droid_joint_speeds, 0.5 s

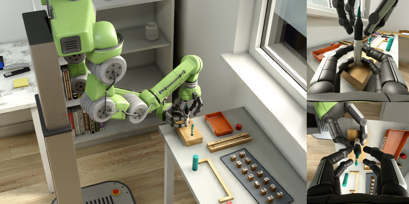R joints -16 -16 65 66 116 152 126, 461 -89 130, 0 0 -100, 100 10 0, 25, tips 19 -20 146, 18 21 146, -18 21 147, -18 -21 147. L joints -15 -17 8 80 124 -51 -14, 457 -68 67, 57 -82 0, -82 -57 0, 12, tips 18 14 145, 18 -14 146, -18 -15 146, -18 14 145. Torso joints 727. Base. Camera -183 -1490 1382, 25 75 -61, 95 -33 -1

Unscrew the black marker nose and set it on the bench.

[0.00, 0.00, 0.00, 0.00, 0.00, 0.00, 0.00, 0.92, 0.000, 0.018, 0.000, 0.000, -0.017, 0.001, 0.000, -0.016, 0.001, 0.000, 0.016, 0.001, 0.00, 0.00, 0.00, 0.00, 0.00, 0.00, 0.00, 1.00, 0.000, 0.000, 0.000, 0.000, 0.000, 0.000, 0.000, 0.000, 0.000, 0.000, 0.000, 0.000, 0.000, 0.000, 0.000, 0.000]
